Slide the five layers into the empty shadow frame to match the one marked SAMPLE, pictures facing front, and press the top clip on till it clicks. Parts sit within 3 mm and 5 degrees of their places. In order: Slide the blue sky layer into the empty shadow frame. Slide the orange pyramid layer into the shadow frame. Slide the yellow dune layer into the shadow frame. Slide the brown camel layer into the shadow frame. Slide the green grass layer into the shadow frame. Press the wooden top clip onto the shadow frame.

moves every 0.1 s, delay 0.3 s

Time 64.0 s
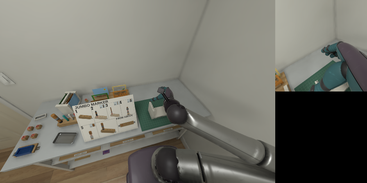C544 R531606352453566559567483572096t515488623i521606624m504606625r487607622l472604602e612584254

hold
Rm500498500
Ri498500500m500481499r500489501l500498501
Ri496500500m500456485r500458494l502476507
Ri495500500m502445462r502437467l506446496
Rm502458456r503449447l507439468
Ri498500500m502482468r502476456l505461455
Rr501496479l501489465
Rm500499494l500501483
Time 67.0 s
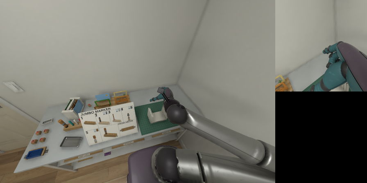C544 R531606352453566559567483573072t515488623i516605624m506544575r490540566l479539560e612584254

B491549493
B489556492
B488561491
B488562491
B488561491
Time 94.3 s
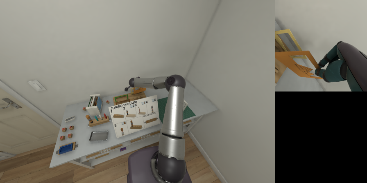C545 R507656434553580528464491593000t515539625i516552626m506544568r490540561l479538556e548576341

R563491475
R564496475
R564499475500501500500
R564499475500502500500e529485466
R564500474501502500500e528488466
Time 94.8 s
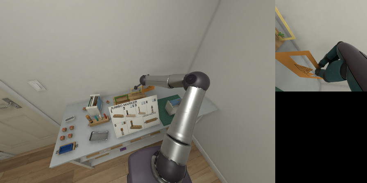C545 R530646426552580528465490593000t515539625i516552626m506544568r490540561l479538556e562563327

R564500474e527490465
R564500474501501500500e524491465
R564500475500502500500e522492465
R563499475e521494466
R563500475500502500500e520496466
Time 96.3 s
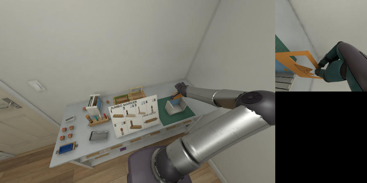C545 R597647400553580528470488594000t515539625i516552626m506544568r490540561l479538556e588555290

hold
hold
R498499499
R497499499
hold
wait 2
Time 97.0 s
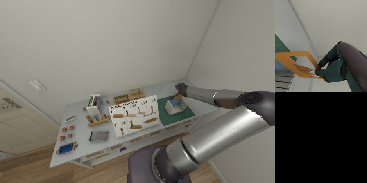C545 R597647400553580528470488595000t515539625i516552626m506544568r490540561l479538556e588555290

hold
R500504499500503500500e505504503
R500510499499505500500e505507507
R500515499499506500500e507510510
R499515499e506510510
R499510499499503499500e505507507
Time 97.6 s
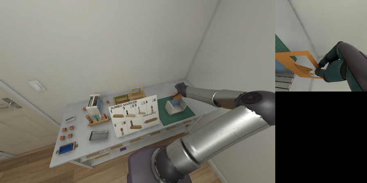C545 R597648400554580527471488595000t515539625i516552626m506544568r490540561l479538556e588555290

Re503504504
hold
hold
hold
R500502499500499500500
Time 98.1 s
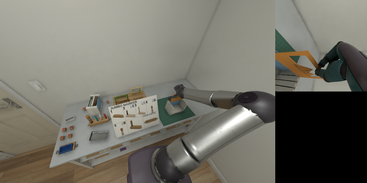C545 R597653400556580522476489597000t515539625i516552626m506544568r490540561l479538556e590559293

R500505499
R500508499500499500500
R500512499
R500520498
R500529498
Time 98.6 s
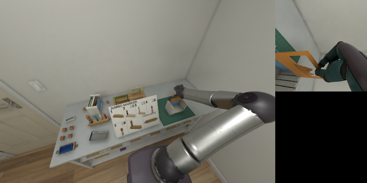C545 R597654400556580523475490596000t515539625i516552626m506544568r490540561l479538556e591559293

R499537499e523534509
R499540499e524539510
R499541499e523541510
R499540499e520539509
R499536499e517535508
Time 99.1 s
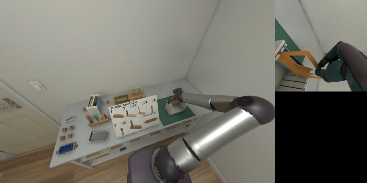C545 R597665400555580523475490596000t515539625i516552626m506544568r490540561l479538556e597567296

R499530499
R499519499
hold
hold
hold
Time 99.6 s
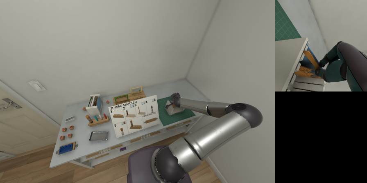C545 R597681400555580523475490596000t515539625i516552626m506544568r490540561l479538556e605582300

hold
R500498497t500503499i500498499
R500495496t501500500i500499500
R500485496t500498500i500502500
R499473498t500495500i500504500
R497458499t500492500i499508499m500500502r500500501l500500501e483463491
R493447502t500495500i499508499m500500504r500500502e474453491
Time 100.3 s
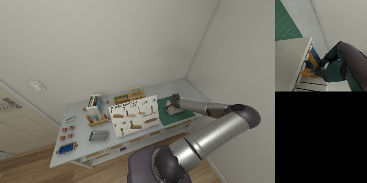C545 R597682400555580523475490596000t515539625i516553626m506544568r490540561l479538556e606584300

R484441506500499500500i499505500m500499504l500500502e466449494
R474440512t500501499i500501500m500499503r500500502e458449501
R462448518m500500502r500500502e457458509
R453459524500498499500i500499500m500500502r500500502l500501501e459469518
R445473528r500500502e465483526
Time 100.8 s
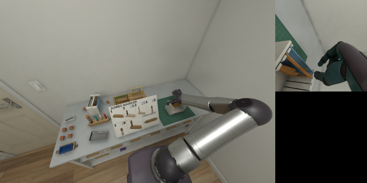C545 R595665400555580523475490596005t515532625i516561625m506544571r490540563l479538557e598569297

R441483531500498499500l500501501e471495532
R439491531500498500500e475504535
R439496531500498500500e477509537
R439498531500498500500e477512538
R438499531500498499500e475515539
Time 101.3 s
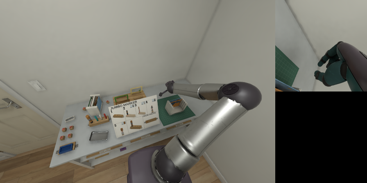C545 R577650410555580524472490596004t515534624i516561625m506543574r490540566l478539559e582557304

R438499532500498499500e473517539
R438499532500498499500e471519538
R438499532500498500500e469520537
R438499531500497500500e467521536
R438499531e464523535
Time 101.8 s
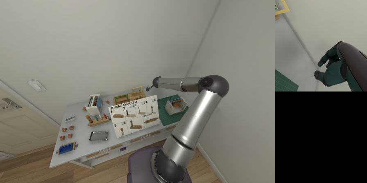C545 R551648424555579525470491595003t515534624i516561625m506543574r490540566l478539559e572562320

R439499531500497500500e462525533
R439501531e459528532
R440504531501498499500e456531530
R442511530501498499500
R446520527501498499500
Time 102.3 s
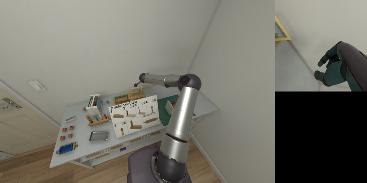C545 R526649438555579527467491594003t515534624i516561625m506543574r490540566l478539559e558571335

R455532523500498500500
R464542518
R476549512
R486551507501499500500
R493544503
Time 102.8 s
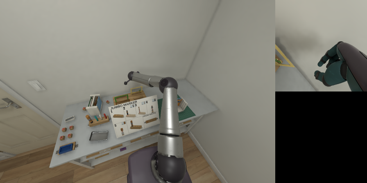C545 R502654450555579528464492593003t515534624i516561625m506543574r490540566l478539559e540585346

R498534501
R500520500
hold
R501502499
hold
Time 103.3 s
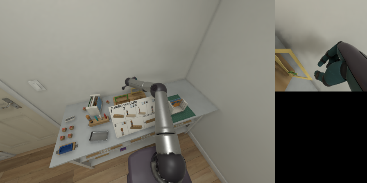C545 R495673454555579528463492593003t515534624i516561625m506543574r490540566l478539559e532599351

hold
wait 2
R502499499
R503499499
hold
hold
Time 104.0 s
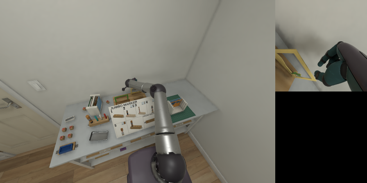C545 R495676454554579529463492593003t515534624i516561625m506543574r490540566l478539559e531600351

hold
R501505498t500498500i500501500
R501511498
R500517498
R500518499
R500517499
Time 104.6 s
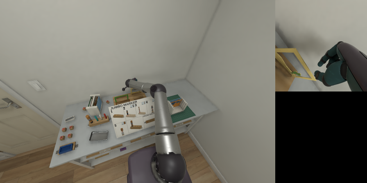C545 R496676454554579529463492593004t515534624i516561625m506543574r490540566l478539559e531600351

R501514499
R501510499
hold
hold
hold
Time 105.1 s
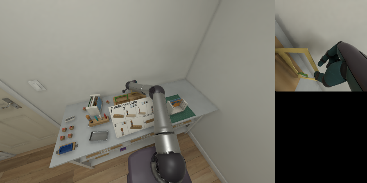C545 R496684454554579529463492593006t515532624i516561625m506543574r490540566l478539559e530604352

Rt500504500i500495500
hold
Rt500504500i500495500
Rt500504500i501495500
Ri501495500
Rt500504500i501495499
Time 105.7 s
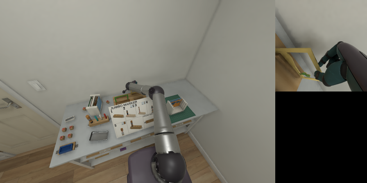C545 R496685454554579529463492593002t515534624i516558626m506543574r490540566l478539559e530605352

Rt500504500
Rt500501499
Rt501504498i501494498m500500498r500501498l501500499
Rm500500497r500500497l501500497
Rm500500497
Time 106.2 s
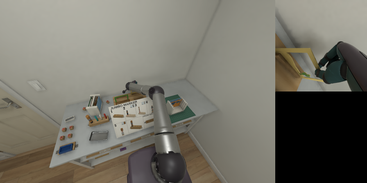C545 R496685454554579529463492593000t515538624i517553626m506543574r490540566l478539559e530605352

Rt500504499i500496499m500500497r500500497
Rm500500497l500500498
Rl501499500
Rr500500499l501499500
hold
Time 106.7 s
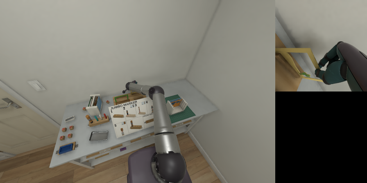C545 R496685454554579529463492593000t515538624i517552625m506543570r490540562l479539556e530605352

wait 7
R501498500
R501495501
R500486501
R500474500
R501458499e507480497
R503445498e511472494
R508436495e515465492
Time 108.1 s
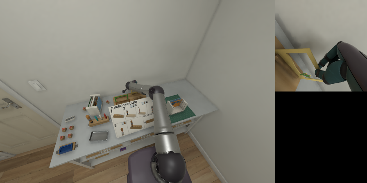C545 R495683455554579529463492593000t515538624i517552625m506543568r490540561l479539556e530605352

R515434490e521460488
R526438484
R536447478500501500500
R547460472
R554472468
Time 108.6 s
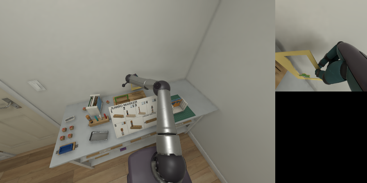C545 R497663454554579529463491593000t515538624i517552625m506543568r490540561l479539556e535592349

R559484465500501500500
R561492464501502501500e544470469
R562498463e542474467
R562499463e539476466
R561500463500501500500e535477464
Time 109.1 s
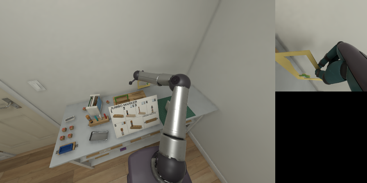C545 R516646443555579529464491593000t515538624i517552625m506543568r490540561l479539556e552573338

R561500463500502500500e532479463
R561500463e530481462
R561500463500502500500e528482461
R561499464e526483459
R561499464500501500500e524485459
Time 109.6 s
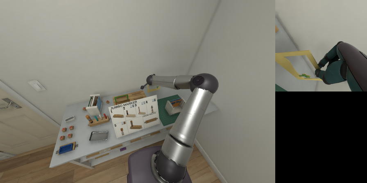C545 R541646428555579529466489593000t515538624i517552625m506543568r490540561l479539556e568563323

R561500463501501500500e522488458
R561500463501502500500e521490458
R561500463e520492458
R560500464500502501500e519494458
R558500465e518497460
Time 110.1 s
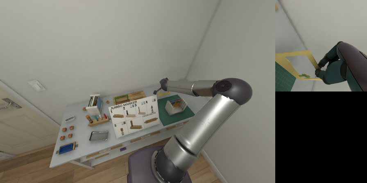C545 R569646412555578529467488594000t515538624i517552625m506543568r490540561l479539556e579556306

R553500467
R542502474500501500500
R529505481
R515505490
hold
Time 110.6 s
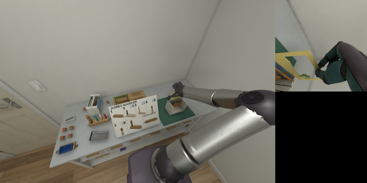C545 R591646399555579528469488594000t515538624i517552625m506543568r490540561l479539556e587554289

R501500498
hold
hold
hold
hold
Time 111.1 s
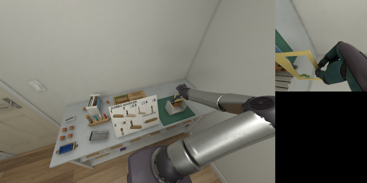C545 R599647395555579528470488595000t515538624i517552625m506543568r490540561l479539556e590555285

R499499499
R498499499
hold
hold
hold
R500506500502501501500
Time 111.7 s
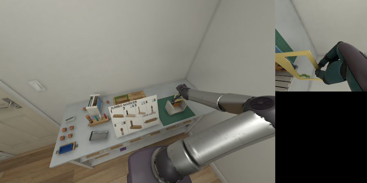C545 R599647395555579528470488595000t515538624i517552625m506543568r490540561l479539556e590555285

R500512501504501501500
R500516501504501501500
R500514501503501501500
R499509500
R499504499501500500500
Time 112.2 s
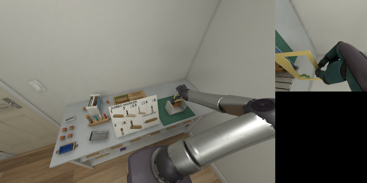C545 R598650395555578529471485595000t515538624i517552625m506543568r490540561l479539556e593557285

hold
hold
R499499499
hold
R499501499
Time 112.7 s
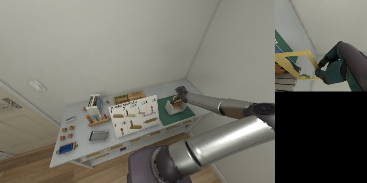C545 R598653396555578530471483594000t515538624i517552625m506543568r490540561l479539556e597563285

R499504498
R499508498e508509501
R499512498e510513502
R500518499e513519504
R500526499e517526506
R500533499e520533507
